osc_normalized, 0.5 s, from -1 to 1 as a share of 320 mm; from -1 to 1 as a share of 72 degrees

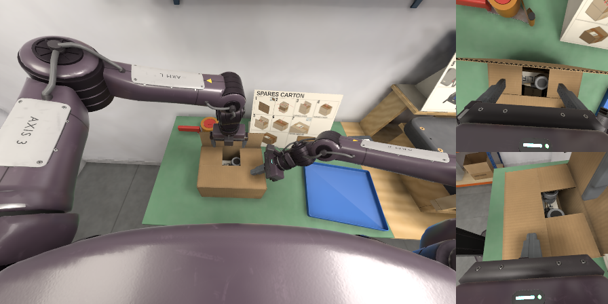R 393 -110 910, 4 65 -76, 100 -6 0, 0. L 490 -6 972, 16 0 -99, -3 -100 0, 110. Base. Head 0 57. Camera 124 -2 1487, 54 0 -84, 0 -100 0

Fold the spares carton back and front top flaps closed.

[0.001, 0.000, 0.000, 0.000, 0.000, 0.000, 1.00, 0.238, 0.021, 0.098, 0.000, 0.000, 0.000, -1.00, 0.000, 0.000, 0.000, 0.000, 0.000]
